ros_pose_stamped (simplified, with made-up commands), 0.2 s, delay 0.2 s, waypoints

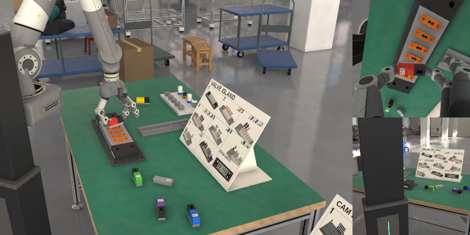R 367 -171 115, -1 0 -100, 90 -44 -1, 63, tips 0 -44 176, 30 94 176, 0 42 178, -30 95 176. Base. Camera -910 -951 809, 84 33 -42, 37 -93 0
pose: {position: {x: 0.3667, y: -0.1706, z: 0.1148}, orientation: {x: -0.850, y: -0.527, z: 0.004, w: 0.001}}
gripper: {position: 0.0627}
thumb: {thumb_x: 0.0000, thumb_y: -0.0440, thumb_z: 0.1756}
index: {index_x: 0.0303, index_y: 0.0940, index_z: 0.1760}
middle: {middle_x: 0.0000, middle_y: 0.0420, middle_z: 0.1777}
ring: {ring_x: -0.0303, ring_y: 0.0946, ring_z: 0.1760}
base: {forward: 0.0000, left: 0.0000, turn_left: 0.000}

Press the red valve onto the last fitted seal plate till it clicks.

pose: {position: {x: 0.4395, y: -0.1098, z: 0.1148}, orientation: {x: -0.911, y: -0.413, z: -0.002, w: 0.002}}
gripper: {position: 0.0483}
thumb: {thumb_x: 0.0000, thumb_y: -0.0130, thumb_z: 0.1666}
index: {index_x: 0.0303, index_y: 0.0941, index_z: 0.1759}
middle: {middle_x: 0.0000, middle_y: -0.0060, middle_z: 0.1597}
ring: {ring_x: -0.0303, ring_y: 0.0942, ring_z: 0.1758}
